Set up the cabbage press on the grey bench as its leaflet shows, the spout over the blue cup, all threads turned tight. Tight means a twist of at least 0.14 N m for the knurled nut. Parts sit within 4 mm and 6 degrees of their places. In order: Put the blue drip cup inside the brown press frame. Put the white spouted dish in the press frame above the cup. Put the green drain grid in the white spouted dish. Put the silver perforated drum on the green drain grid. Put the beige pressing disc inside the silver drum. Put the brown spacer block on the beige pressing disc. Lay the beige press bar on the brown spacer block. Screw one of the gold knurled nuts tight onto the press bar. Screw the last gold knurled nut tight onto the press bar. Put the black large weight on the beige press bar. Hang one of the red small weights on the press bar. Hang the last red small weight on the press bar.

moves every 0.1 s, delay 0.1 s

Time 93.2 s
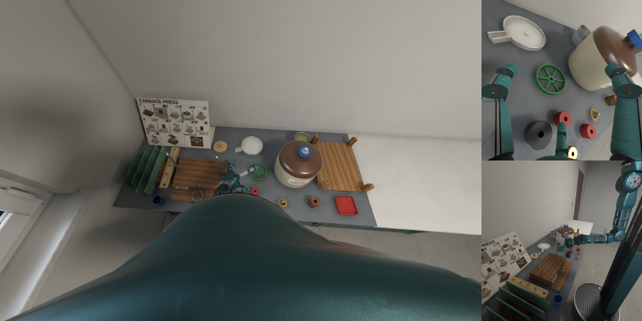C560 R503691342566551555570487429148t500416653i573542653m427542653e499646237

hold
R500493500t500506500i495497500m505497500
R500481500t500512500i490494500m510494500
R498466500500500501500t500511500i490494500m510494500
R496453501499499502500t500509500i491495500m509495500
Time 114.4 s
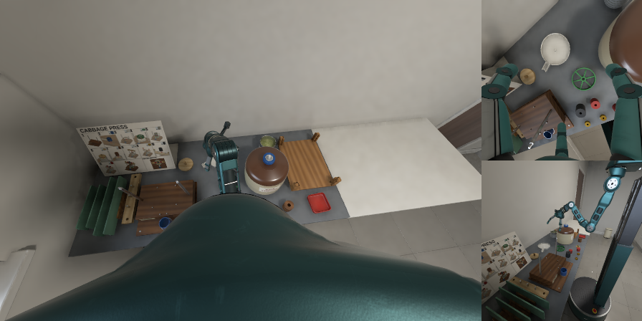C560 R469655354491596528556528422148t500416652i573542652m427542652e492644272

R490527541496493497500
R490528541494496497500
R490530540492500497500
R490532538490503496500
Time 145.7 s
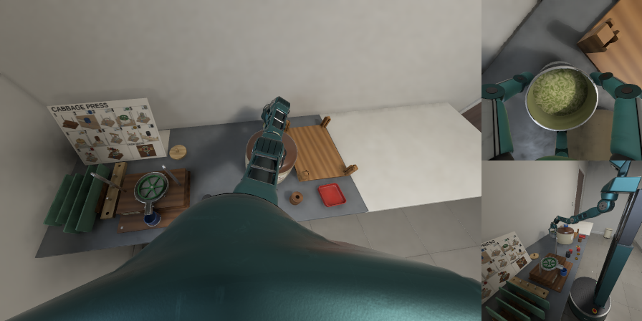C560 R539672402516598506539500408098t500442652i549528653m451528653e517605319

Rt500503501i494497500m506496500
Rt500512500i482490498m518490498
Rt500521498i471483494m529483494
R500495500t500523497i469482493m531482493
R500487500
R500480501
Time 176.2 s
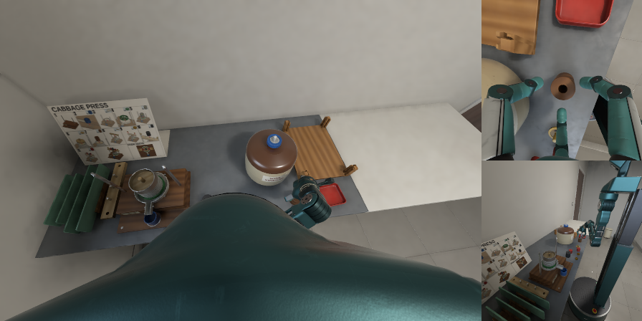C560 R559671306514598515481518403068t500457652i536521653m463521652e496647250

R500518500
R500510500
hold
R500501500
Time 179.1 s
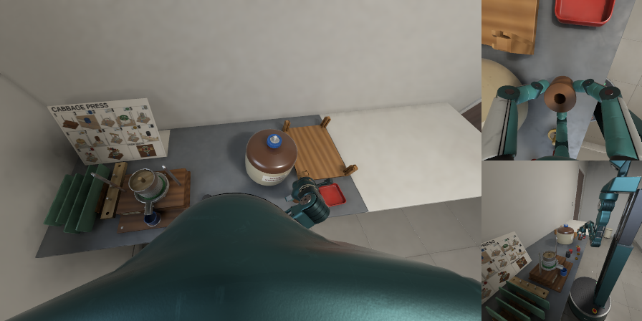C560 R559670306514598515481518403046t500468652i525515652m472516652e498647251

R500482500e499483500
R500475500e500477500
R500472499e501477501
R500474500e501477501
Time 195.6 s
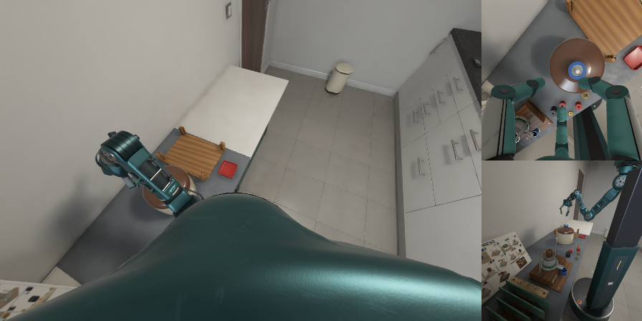C560 R398635317484598511598517489062t500460652i534520653m466519652e459632282

B500500424
B500500429
B500500434
B500500439
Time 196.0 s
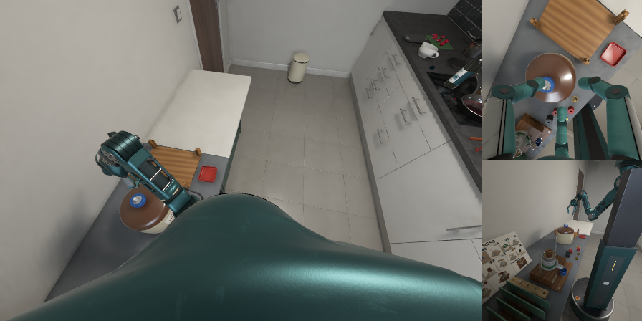C560 R398635317484598511598517489062t500460652i534520653m466519652e458632282

R500500499 B500500445
B500500451
B500500458
R499499499 B500500465
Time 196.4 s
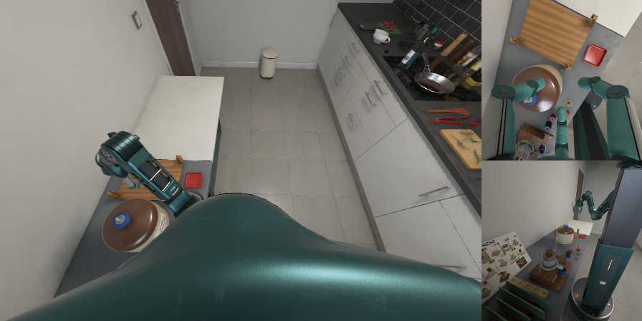C560 R398635317484598511598517489062t500460652i534520653m466519652e457632281

B500500471
B500500479
B500500486
R499500499 B500500494
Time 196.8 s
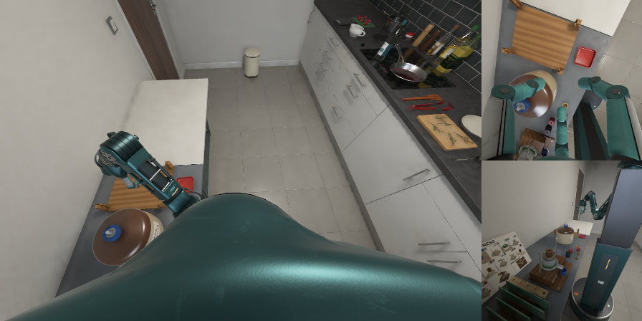C560 R398635317484598511598517489062t500460652i534520653m466519652e457632281

B496500498
B487500500
B476500500
R501499497 B465500501
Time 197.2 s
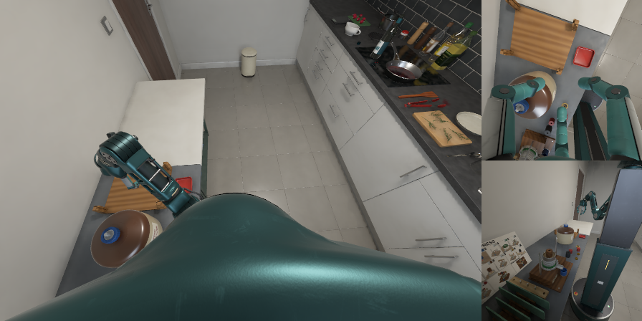C560 R398636316484598511598517488062t500460652i534520653m466519652e457632277

B455500501
B446500500
B439500500
B434500500
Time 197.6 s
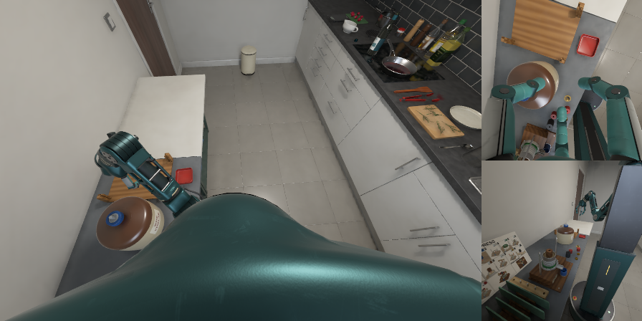C560 R398635317484598511598517489062t500460652i534520653m466519652e457632277

B431500500
B429500500
B429500500
B432500500
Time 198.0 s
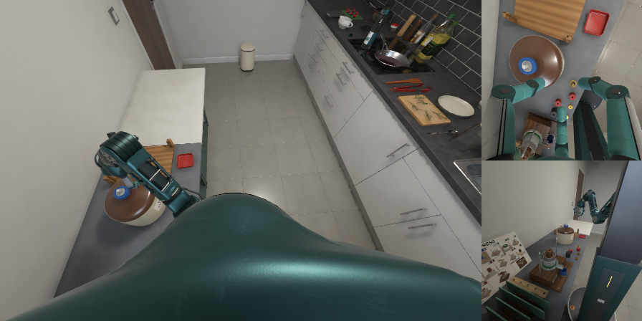C560 R398635317484598511598517489062t500460652i534520653m466519652e458632277

B436500500
B442500500
B450500500
B458500500
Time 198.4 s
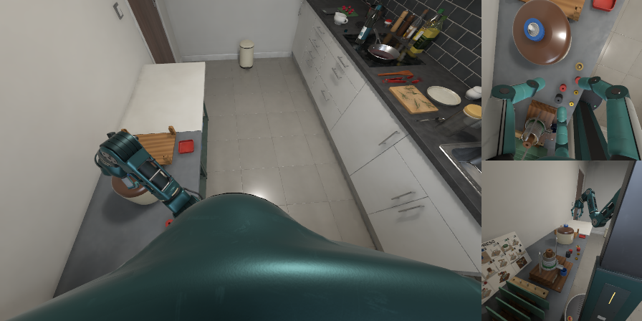C560 R398635317484598512598517489062t500460652i534520653m466519652e457632279

B468500500
B479500500
hold
B498500503
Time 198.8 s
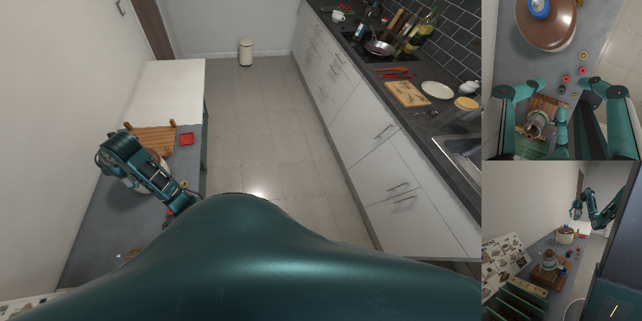C560 R398635317484598512598517489062t500460652i534520653m466519652e457632282

B501500509
B501500516
B500500523
R500499496500499500500 B500500530
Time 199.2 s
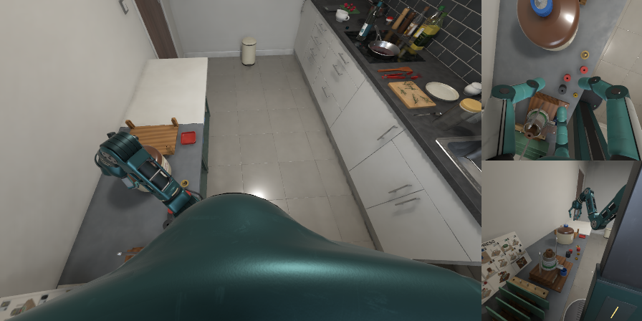C560 R398636317484598511598517488062t500460652i534520653m466519652e457632279

B500500538
R499500499 B500500544
B500500550
B500500555
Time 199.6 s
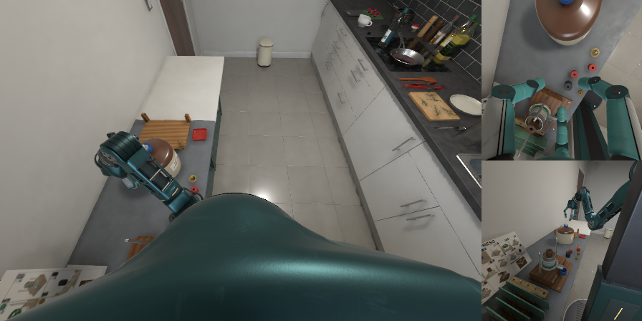C560 R398635317484598511598517489062t500460652i534520653m466519652e456632280

B500500561
R500499498 B500500566
R500499498 B500500570
B500500575
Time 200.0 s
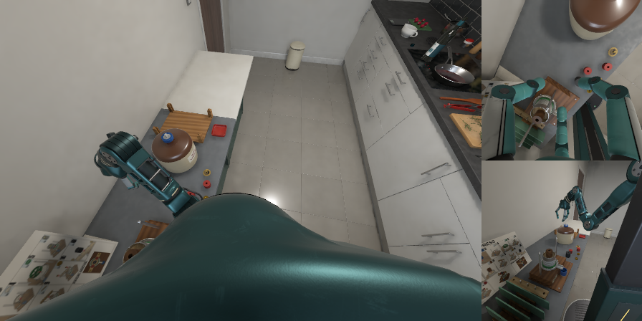C560 R398635316484598511598517489062t500460652i534520653m466519652e456632279

B500500579
R500500500 B500500583
B500500584
B500500586
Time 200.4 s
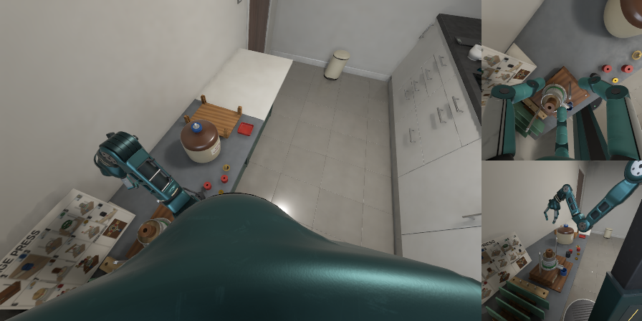C560 R398635316484598511598517489062t500460652i534520653m466519652e455632279

B500500588
B500500590
B500500590
B500500590
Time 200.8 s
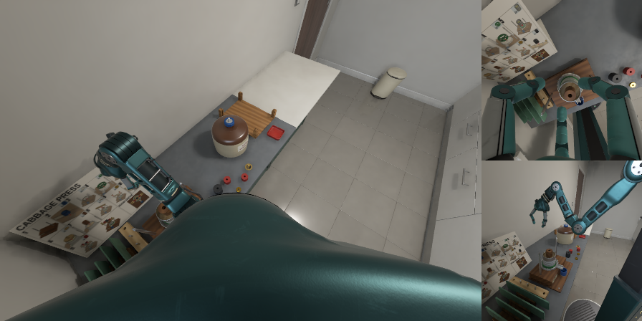C560 R398635316484598511598517489062t500460652i534520653m466519652e455632279

B500500589
B500500588
B500500586
B500500583
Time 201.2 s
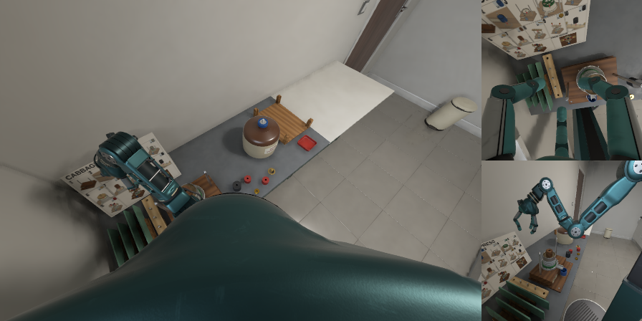C560 R398635316484598511598517489062t500460652i534520653m466519652e455632279

B500500580
B500500577
B500500572
B500500568
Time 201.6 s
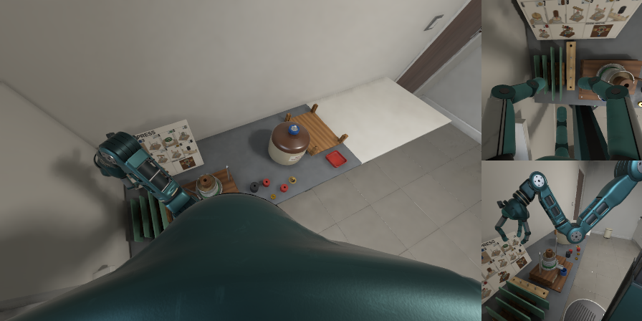C560 R398635316484598511598517489062t500460652i534520653m466519652e457632280

B500500563
B500500558
B500500552
R501500501 B500500546
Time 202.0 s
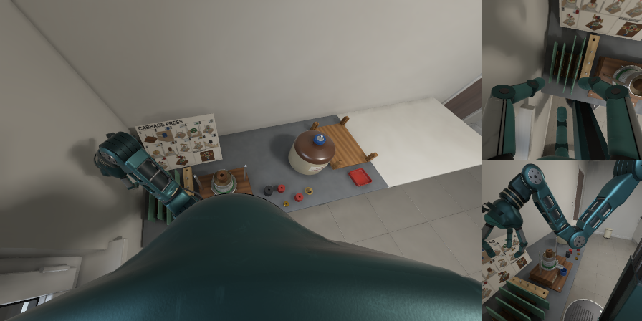C560 R398635316484598511598517489062t500460652i534520653m466519652e456632280

B500500539
B500500533
B500500526
B500500519
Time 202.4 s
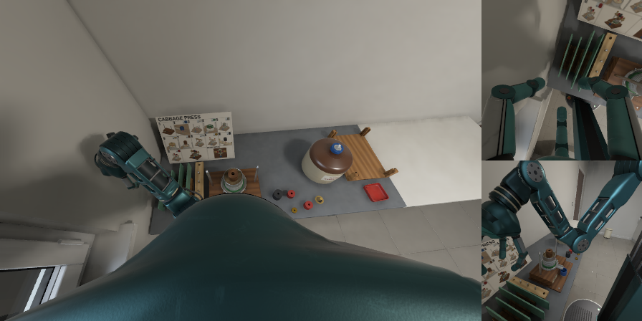C560 R398635317484598511598517489062t500460652i534520653m466519652e457632280

B500500512
R501500501
hold
hold
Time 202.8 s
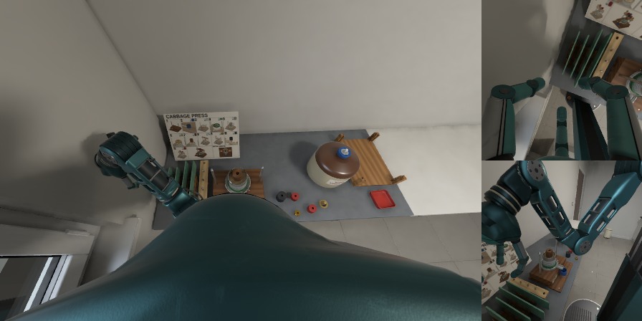C560 R398635317484598511598517489062t500460652i534520653m466519652e457632281

hold
hold
hold
R506508506502497500500t500506500i494497500m505497500
R513516513504493499500t500511500i490494500m510494500
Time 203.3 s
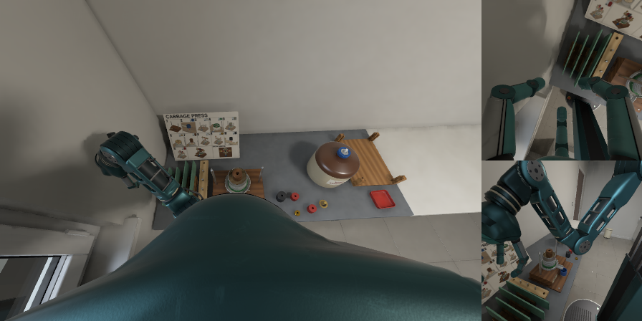C560 R398636317484598511598517490062t500460652i534520653m466519652e458632281

R521526520507488499500t500512500i489494500m510494500
R525532525508485499500t500506500i496497499m504498500
R529538528508484499500t500504499i494496498m505497498
R529539528508483500500t500502500i497498500m502499500
